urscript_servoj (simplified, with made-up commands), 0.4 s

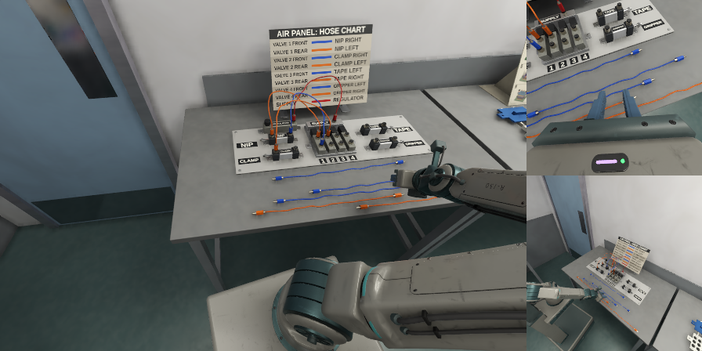R joints 129 35 68 132 146 -3 -16, 300 -408 106, 61 -28 -74, -42 -91 0, 30. Torso joints 500. Base. Camera -4 127 657, 61 -19 -77, -30 -96 0
servoj([2.2531, 0.6180, 1.1817, 2.3045, 2.5463, -0.0488, -0.2818])
rq_move(185)
set_torso([0.500])
set_base([0.000, 0.000, 0.0000])

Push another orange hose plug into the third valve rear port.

servoj([1.8368, 0.5197, 0.6172, 2.3889, 2.6629, 0.4439, -0.1611])
set_base([0.000, 0.000, 0.0006])
